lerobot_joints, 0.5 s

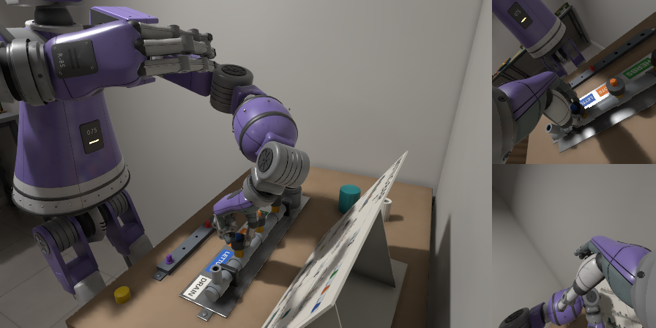R joints 38 57 -9 127 -88 35 -125, 416 -106 1315, 4 97 -24, 95 4 30, 96, tips 15 -12 123, 21 106 124, 4 106 125, -13 107 122. L joints 84 6 -95 51 108 -100 -134, 420 23 939, 0 -2 -100, 100 1 0, 24, tips 14 -27 124, 24 -66 125, 6 -66 125, -11 -43 56. Torso joints 529. Base. Camera 712 -427 1356, -46 78 -42, 87 49 -4
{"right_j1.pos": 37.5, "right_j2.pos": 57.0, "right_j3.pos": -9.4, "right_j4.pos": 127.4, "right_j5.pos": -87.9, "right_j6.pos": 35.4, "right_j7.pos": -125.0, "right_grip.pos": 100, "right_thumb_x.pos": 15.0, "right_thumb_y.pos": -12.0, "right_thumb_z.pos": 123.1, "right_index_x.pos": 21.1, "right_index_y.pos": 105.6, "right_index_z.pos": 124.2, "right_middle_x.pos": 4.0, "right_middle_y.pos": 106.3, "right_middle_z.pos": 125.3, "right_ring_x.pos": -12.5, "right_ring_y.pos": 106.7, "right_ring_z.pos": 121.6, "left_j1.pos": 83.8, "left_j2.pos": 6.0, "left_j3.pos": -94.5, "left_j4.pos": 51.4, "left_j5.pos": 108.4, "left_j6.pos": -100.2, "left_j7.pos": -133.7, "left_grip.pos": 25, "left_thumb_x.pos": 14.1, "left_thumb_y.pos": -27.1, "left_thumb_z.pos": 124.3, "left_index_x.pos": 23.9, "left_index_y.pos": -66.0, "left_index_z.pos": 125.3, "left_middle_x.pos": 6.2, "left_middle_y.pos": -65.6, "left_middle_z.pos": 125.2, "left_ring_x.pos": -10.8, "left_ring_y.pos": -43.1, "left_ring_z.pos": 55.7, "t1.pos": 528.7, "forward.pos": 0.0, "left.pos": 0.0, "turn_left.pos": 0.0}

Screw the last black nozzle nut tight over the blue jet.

{"right_j1.pos": 37.3, "right_j2.pos": 56.9, "right_j3.pos": -9.4, "right_j4.pos": 127.4, "right_j5.pos": -87.9, "right_j6.pos": 35.3, "right_j7.pos": -125.0, "right_grip.pos": 100, "right_thumb_x.pos": 14.9, "right_thumb_y.pos": -12.0, "right_thumb_z.pos": 123.1, "right_index_x.pos": 21.1, "right_index_y.pos": 105.6, "right_index_z.pos": 124.2, "right_middle_x.pos": 3.9, "right_middle_y.pos": 106.3, "right_middle_z.pos": 125.3, "right_ring_x.pos": -12.6, "right_ring_y.pos": 106.7, "right_ring_z.pos": 121.6, "left_j1.pos": 83.3, "left_j2.pos": 7.0, "left_j3.pos": -93.8, "left_j4.pos": 52.2, "left_j5.pos": 109.2, "left_j6.pos": -98.8, "left_j7.pos": -129.3, "left_grip.pos": 27, "left_thumb_x.pos": 14.0, "left_thumb_y.pos": -26.2, "left_thumb_z.pos": 124.2, "left_index_x.pos": 24.0, "left_index_y.pos": -67.2, "left_index_z.pos": 125.3, "left_middle_x.pos": 6.2, "left_middle_y.pos": -66.9, "left_middle_z.pos": 125.2, "left_ring_x.pos": -10.8, "left_ring_y.pos": -43.2, "left_ring_z.pos": 55.8, "t1.pos": 529.2, "forward.pos": 0.0, "left.pos": 0.0, "turn_left.pos": 0.0}
